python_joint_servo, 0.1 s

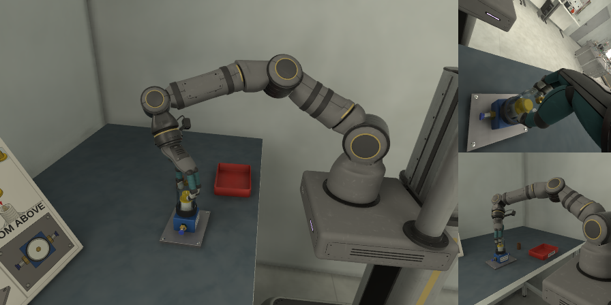R joints 19 56 49 65 -6 89 -114, 489 124 964, 0 0 -100, -70 71 -1, 38, tips 13 14 105, 18 64 105, 3 64 105. Torso joints 560. Base. Camera 362 700 1371, 5 -89 -46, -100 -8 5
arm.servo_j([0.340, 0.983, 0.851, 1.127, -0.105, 1.555, -1.993])
arm.gripper.move(0.038)
arm.move_thumb(0.013, 0.014, 0.105)
arm.move_index(0.018, 0.064, 0.105)
arm.move_middle(0.003, 0.064, 0.105)
torso.move(0.560)
base.move(0.000, 0.000, 0.000)

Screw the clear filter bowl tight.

arm.servo_j([0.525, 0.794, 0.851, 1.462, 0.089, 1.143, -1.679])
arm.gripper.move(0.024)
arm.move_thumb(0.014, 0.034, 0.101)
arm.move_index(0.018, 0.051, 0.103)
arm.move_middle(0.003, 0.057, 0.104)
